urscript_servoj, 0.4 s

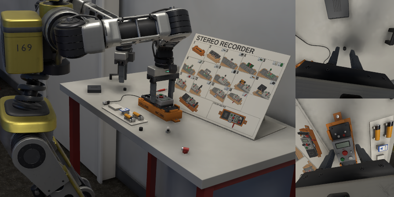R joints 98 4 -114 86 -80 67 -26, 421 31 60, 0 0 -100, -97 -24 0, 66. L joints 99 73 -118 119 -97 72 16, 357 314 53, 0 0 -100, 52 86 0, 33. Torso joints 390. Base. Camera -181 -1461 615, 32 89 -33, 94 -33 4
servoj([1.7098, 0.0768, -1.9966, 1.5047, -1.3919, 1.1661, -0.4514]) # right
rq_move(103) # right
servoj([1.7358, 1.2699, -2.0591, 2.0852, -1.6980, 1.2570, 0.2819]) # left
rq_move(178) # left
set_torso([0.390])
set_base([0.000, 0.000, 0.0000])

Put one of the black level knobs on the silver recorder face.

servoj([1.7448, 0.0913, -1.9699, 1.5237, -1.3678, 1.1972, -0.4621]) # right
set_base([0.000, 0.000, 0.0001])
